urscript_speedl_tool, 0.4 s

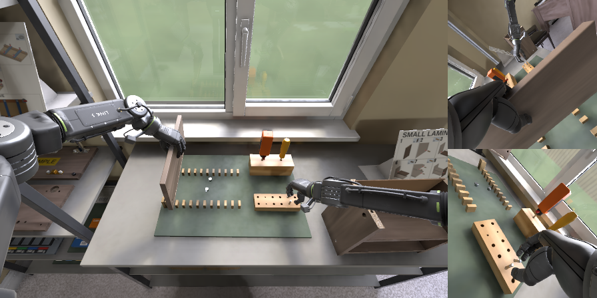R 259 636 357, 0 100 0, -35 0 94, 20, tips 13 23 104, 20 56 105, 5 56 105, -8 34 56, -18 33 50. L -174 498 449, -1 100 0, -100 -1 1, 9, tips 13 -29 104, 18 -50 106, 6 -51 105, -11 -53 103, -25 -52 92. Base. Head 0 46. Camera 1472, 0 72 69, 100 0 0

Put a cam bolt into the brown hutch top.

speedl(in_tool([0.001, 0.002, 0.027, 0.00, 0.00, -0.30]), a=5) # right
rq_move(226) # right
set_thumb([0.000, 0.022, -0.004]) # right
set_index([-0.002, -0.014, -0.002]) # right
set_middle([0.000, -0.012, -0.002]) # right
set_ring([0.000, 0.003, -0.007]) # right
set_little([-0.001, -0.001, -0.004]) # right
speedl(in_tool([0.000, 0.000, 0.000, 0.00, 0.00, 0.00]), a=5) # left
rq_move(255) # left
set_thumb([0.000, 0.000, 0.000]) # left
set_index([0.000, 0.000, 0.000]) # left
set_middle([0.000, 0.000, 0.000]) # left
set_ring([0.000, 0.000, 0.000]) # left
set_little([0.000, 0.000, 0.000]) # left
set_base([0.000, 0.000, 0.000])
set_head([0.00, 0.00])
